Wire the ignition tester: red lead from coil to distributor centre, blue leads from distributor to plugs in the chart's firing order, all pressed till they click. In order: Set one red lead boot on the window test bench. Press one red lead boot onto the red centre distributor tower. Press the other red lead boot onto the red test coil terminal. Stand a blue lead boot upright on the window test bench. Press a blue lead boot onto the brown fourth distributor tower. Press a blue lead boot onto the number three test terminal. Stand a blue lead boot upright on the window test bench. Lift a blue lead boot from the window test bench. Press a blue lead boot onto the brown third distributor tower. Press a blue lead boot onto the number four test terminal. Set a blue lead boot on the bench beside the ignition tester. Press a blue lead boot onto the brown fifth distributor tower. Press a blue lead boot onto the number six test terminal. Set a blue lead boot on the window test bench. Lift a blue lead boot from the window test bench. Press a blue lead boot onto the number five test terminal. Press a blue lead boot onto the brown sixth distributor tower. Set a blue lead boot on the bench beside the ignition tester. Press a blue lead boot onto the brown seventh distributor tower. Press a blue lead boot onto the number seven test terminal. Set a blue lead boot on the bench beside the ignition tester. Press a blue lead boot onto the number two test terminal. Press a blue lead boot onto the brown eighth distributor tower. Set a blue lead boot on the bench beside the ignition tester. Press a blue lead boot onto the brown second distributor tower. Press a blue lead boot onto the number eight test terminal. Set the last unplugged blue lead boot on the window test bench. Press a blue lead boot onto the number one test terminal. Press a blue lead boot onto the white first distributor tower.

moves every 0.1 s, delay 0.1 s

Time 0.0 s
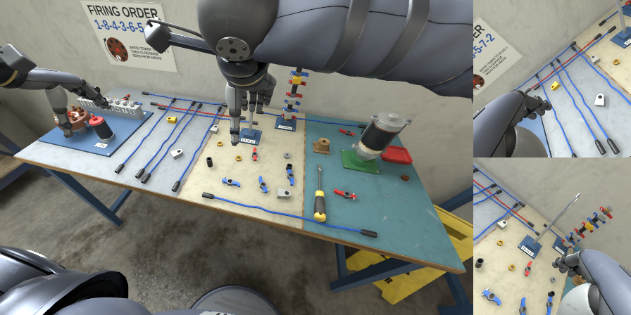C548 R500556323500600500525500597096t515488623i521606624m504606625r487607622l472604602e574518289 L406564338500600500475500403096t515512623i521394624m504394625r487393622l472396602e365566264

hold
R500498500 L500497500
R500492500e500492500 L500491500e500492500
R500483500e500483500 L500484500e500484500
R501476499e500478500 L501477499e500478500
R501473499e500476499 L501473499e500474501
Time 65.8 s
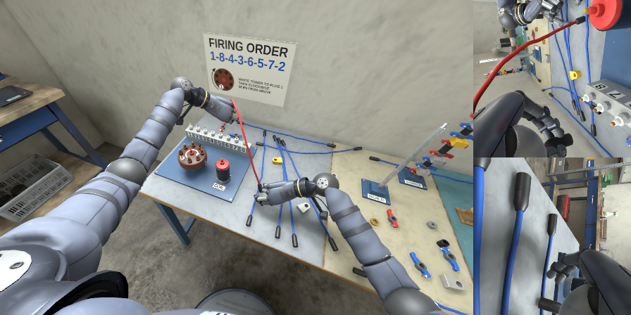C548 R526650336468572561412500453056t515511624i524582625m506583625r490541563l479539558e586619247 L492606398539563567422485560008t516468625i524446625m506443626r490457556l478458551e427592314

Rr500500502l500500501
R501500498
R502500497498500499500r500499501
R503498496496500498500r500499501
R504494496495500497500
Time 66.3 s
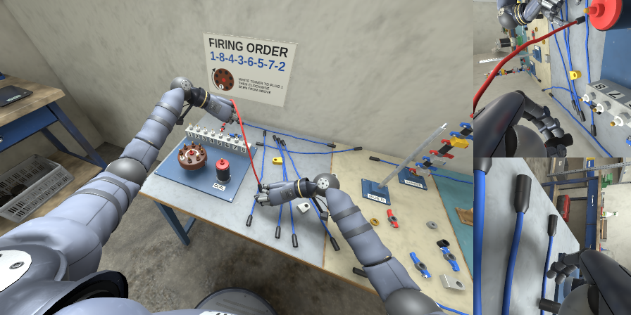C548 R527650335468574560412500453056t515511624i524582625m506583625r490541565l478539560e587619247 L492606398539563567422485560008t516468625i524446625m506443626r490457556l478458551e427592314

R505489496493500496500
R506486496491500495500
R506484496490500495500
R506484496490500495500
R505486497491500495500
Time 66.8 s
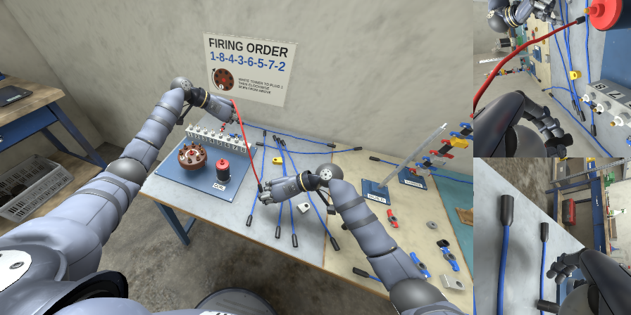C548 R530644333475584548412500453056t515511624i524582625m506583625r490540566l479539560e590614253 L492606398539563567422485560008t516468625i524446625m506443626r490457556l478458551e427592314

R504490497493500496500
R502494498496500498500
hold
R500499500
hold
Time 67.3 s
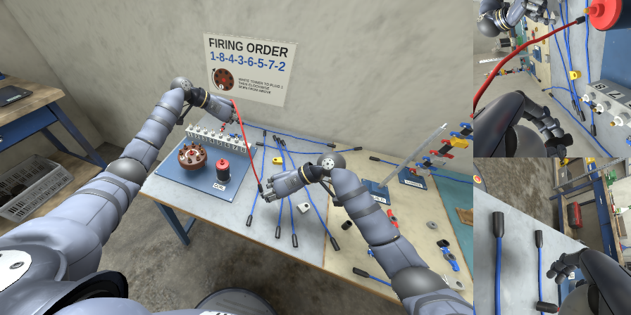C548 R532640331479589541411500453056t515511624i524582625m506583625r490540566l479539560e591612256 L492606398539563567422485560008t516468625i524446625m506443626r490457556l478458551e427592314

Rt500501500i500499500m500499500
R496502503501499499500t500510500i500491500m500491500
R491507507502499498500t500504500i500499500m500499500
R485512512503499497500t501511499i499495499m500495499r500500498l500501498
R482516516504499496500t500503500i500495500m500495500r500500501l501500500
R481515518504499496500t500503500i500495500m500496500r500500501
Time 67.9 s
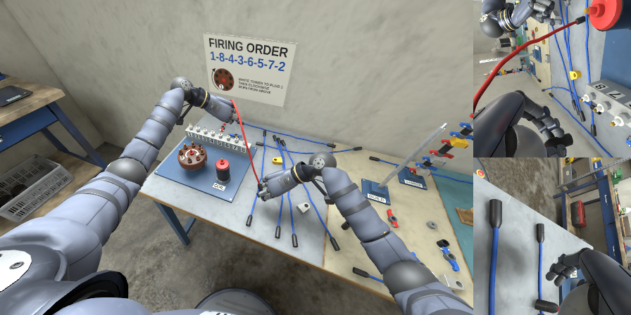C548 R526645336482588544412506452040t515521624i523576625m506576625r490540565l479539559e586612260 L492606398539563567422485560008t516468625i524446625m506443626r490457556l478458551e427592314

R484514519503499497500t500502501i500496501m500496501l500500501
R489510516t500505500i500498500m500498500r500500499
R493507512t501514497i499494498m500494498r500500497l500500498
R497504507501500500500t500503499i500497499m500498499r499500500l501500500
Rt500496500i500501500m500500501r500500501
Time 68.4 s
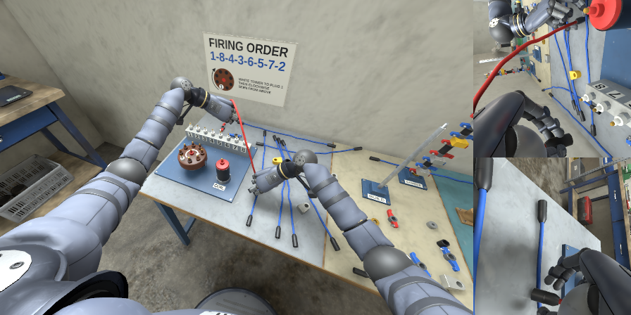C548 R521650344484587546413509451024t516530623i523569624m506570624r490540564l479539559e579611266 L492606398539563567422485560008t516468625i524446625m506443626r490457556l478458551e427592314

R500500500l500500501
Ri500502501
Rm500499500
Rt500504500i500496500m500494499
Rt500504501i500495500m500494500
Ri500495500m500495500
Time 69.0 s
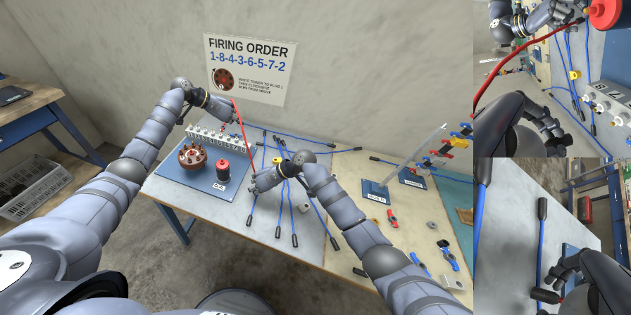C548 R521650344484587546413510451028t515525624i523569625m506567625r490540566l479539560e579611266 L492606398539563567422485560008t516468625i524446625m506443626r490457556l478458551e427592314

Rt500503500i500495500m500495500
Rt500505500i500495500m500495500
Rt500505500i500495500m500495500
Rt500504500i500495500m500495500
Rt500504500i500494500m500495500
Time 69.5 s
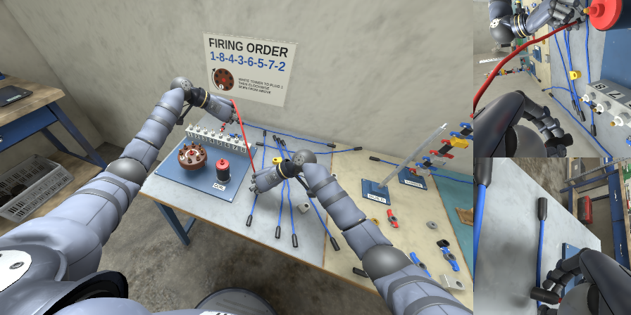C548 R521650344484587546413510451016t515530625i523562626m506561625r490540566l479539560e579611266 L492606398539563567422485560008t516468625i524446625m506443626r490457556l478458551e427592314

Rt499505500i500494500m500495500
Rt499500500i500499500m500495500
Rt500505499i500497499m500498499
Rt502512496i499494498m500496497r500500498l500500498
Rt502519494i499491497m500494496r500500497l501500497
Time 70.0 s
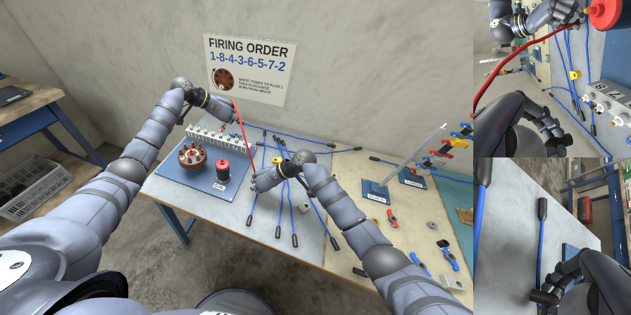C548 R521650344484587546413510451011t515531625i524558626m506557625r490540566l478539559e579611266 L492606398539563567422485560008t516468625i524446625m506443626r490457556l478458551e427592314

Rt502519493m500493496
Rt502518494i498490496m499492496r500500497l501501497
Rr500500497
Rl501500498
Rr500500497l500500498
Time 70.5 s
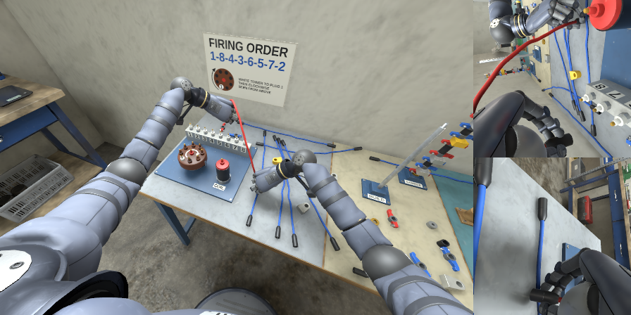C548 R521650344484587546413510451009t515533624i524558626m506556625r490540561l479540555e579611266 L492606398539563567422485560008t516468625i524446625m506443626r490457556l478458551e427592314

hold
Rr500501497l500500498
hold
Rt502518494l500501498
Rr499501499
hold
hold
Rr500501499l500501499
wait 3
R500493499 L500498499500499500500
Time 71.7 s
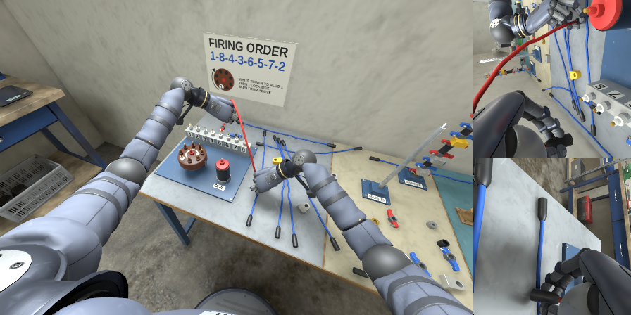C548 R521650344484587546413510451009t515533624i524558626m506556625r490542556l478542551e579611266 L492606398539563567422485560008t516468625i524446625m506443626r490457556l478458551e427592314

R500484499 L500496499499498500500
R501474499501502501500 L499493499499496500500
R501467499501503502500 L499490498499495499500
R501457498502504502500 L500487498499493499500
R502450497503506502500 L500483499498490500500
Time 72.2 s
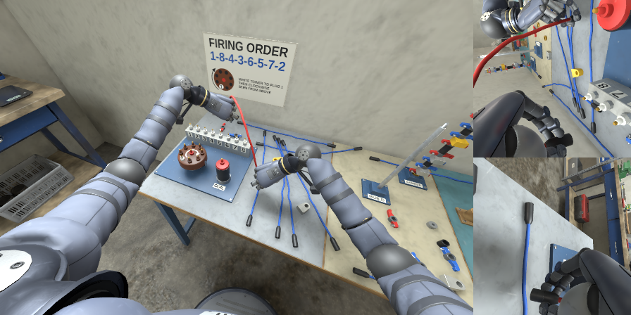C548 R521638344484586548412509454009t515533624i524558626m506556625r490542556l478542551e582609266 L491602397535564568418486555008t516468625i524446625m506443626r490457556l478458551e425592313

R503448495503509503500 L501479499498489500500
R503448494504511505500 L502476499498488499500
R503448493506512505500 L503475499498488499500
R503448493506513505500 L503474500498487499500
R503448493507514505500e504496502 L504473500498487499500
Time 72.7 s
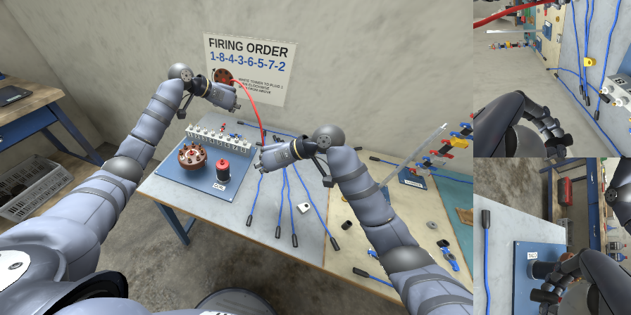C548 R522610341488581558404505472009t515533624i524558626m506556625r490542556l478542551e588606266 L492591397520566572408488537008t516468625i524446625m506443626r490457556l478458551e425589315

R503450493507514504500e501496504 L503473500498487498500
R499454494507514504500 L500477498498487498500
R495459496507514503500 L496482496498487499500
R489471500506512502500 L490492492498489499500
R483483504505510502500 L485500489498491499500
